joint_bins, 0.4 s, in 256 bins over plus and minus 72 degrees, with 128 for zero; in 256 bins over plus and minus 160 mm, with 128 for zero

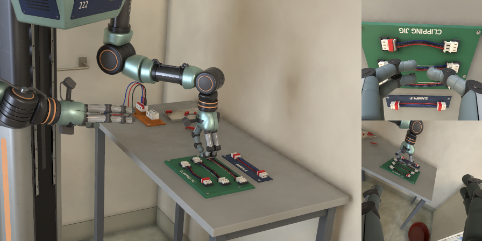R joints -59 43 132 -62 30 136, 252 -138 277, 47 83 -29, 84 -32 44, 126, tips 0 -75 146, 12 74 147, -12 74 147. L joints -13 2 105 2 -92 -37, 350 242 70, -1 1 -100, -79 61 1, 14, tips 0 16 130, 12 -15 131, -12 -15 131. Torso joints 874. Base. Camera 896 -1193 736, -38 86 -34, 90 42 6

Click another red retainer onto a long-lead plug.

132 130 125 131 129 130 255 128 128 128 128 128 128 128 128 128 132 125 124 125 127 127 29 128 128 128 128 128 128 128 128 128 128 104 144 128
